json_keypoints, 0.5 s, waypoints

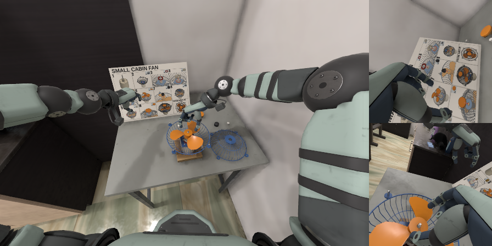R 449 -7 176, -42 14 -90, 26 96 2, 32, tips 13 8 104, 13 70 106, 5 37 61, -8 34 54. L 541 225 212, 41 1 -91, -79 50 -35, 31, tips 13 -9 104, 13 -69 105, 5 -37 62, -8 -34 56. Base. Camera 132 3 560, 66 1 -75, 2 -100 0
{"right": {"points": [499.7, -23.2, 284.0, 442.4, -32.0, 175.7, 456.1, 18.4, 177.0], "thumb": [12.6, 8.4, 104.4], "index": [12.6, 69.9, 105.5], "middle": [4.9, 36.6, 61.3], "ring": [-8.2, 34.4, 54.1]}, "left": {"points": [492.2, 223.6, 321.1, 521.5, 237.9, 202.8, 561.5, 212.4, 220.5], "thumb": [12.6, -9.4, 103.9], "index": [12.9, -68.5, 105.0], "middle": [5.4, -36.9, 62.1], "ring": [-8.3, -33.5, 55.6]}, "base": [0.0, 0.0, 0.000]}

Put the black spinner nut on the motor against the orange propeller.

{"right": {"points": [465.2, -12.6, 322.0, 425.4, -17.7, 205.9, 439.0, 32.1, 210.7], "thumb": [12.4, 8.6, 104.4], "index": [12.6, 70.6, 105.5], "middle": [4.9, 36.7, 61.7], "ring": [-8.2, 34.1, 55.3]}, "left": {"points": [492.7, 223.3, 320.9, 521.8, 237.8, 202.6, 562.1, 212.0, 220.4], "thumb": [11.8, -8.8, 104.0], "middle": [5.4, -37.0, 61.9], "ring": [-8.3, -33.5, 55.7]}}
